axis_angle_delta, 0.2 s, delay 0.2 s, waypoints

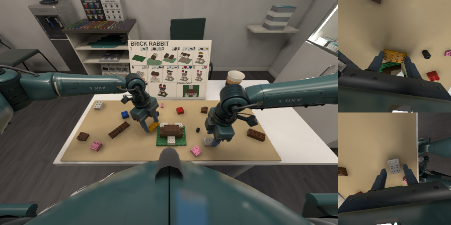R 346 -170 787, 0 0 -100, -100 -2 0, 46. L 425 80 764, -12 -17 -98, 83 -56 0, 57. Base. Head 0 49. Camera 107 0 1214, 66 0 -75, 0 -100 0

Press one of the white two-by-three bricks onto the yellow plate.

right position: 0.0 0.0 0.0
left position: 0.0 -1.0 5.0; rotation: 0.09 -0.28 -0.96 13.9; gripper: 4.7
base: 0.0 0.0 0.0
head: -0.1 0.0
